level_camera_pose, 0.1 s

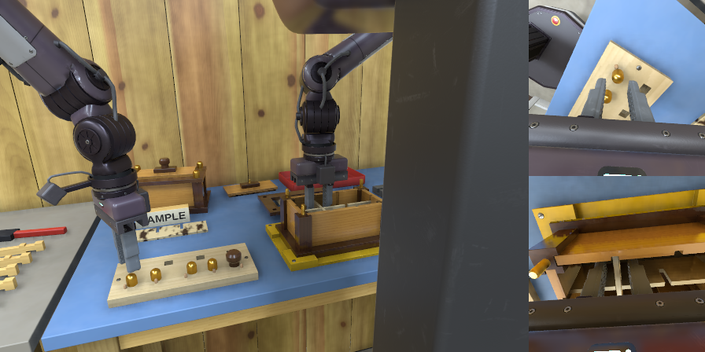R 106 290 668, 0 100 0, 97 0 24, 26. L -239 287 491, 1 100 0, -66 0 75, 27. Base. Camera 351, -1 29 96, 100 4 0
R527572417500600500597500524026 L440572373501600500434500575027 B500500500

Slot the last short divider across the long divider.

R526563417500600500597500524026
